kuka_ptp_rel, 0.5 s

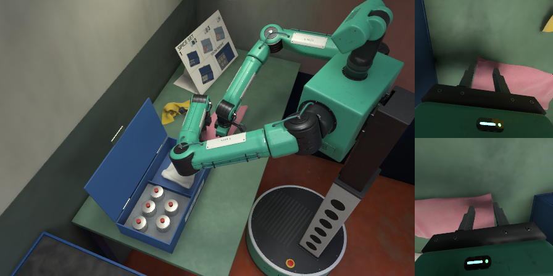R joints 86 -11 -120 84 -94 62 -102, 457 163 892, 4 -3 -100, -34 94 -4, 42. L joints 64 41 -88 97 -110 77 78, 561 199 891, -2 -3 -100, 34 -94 3, 42. Torso joints 762. Base. Camera -140 946 2135, 42 -46 -78, -75 -66 -1

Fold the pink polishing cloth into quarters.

R: PTP_REL {A1 -0.31, A2 -0.34, A3 -0.05, A4 -0.69, A5 0.04, A6 -0.01, A7 -0.28}
L: PTP_REL {A1 -0.08, A2 -0.03, A3 -0.03, A4 -0.18, A5 -0.04, A6 -0.13, A7 -0.12}
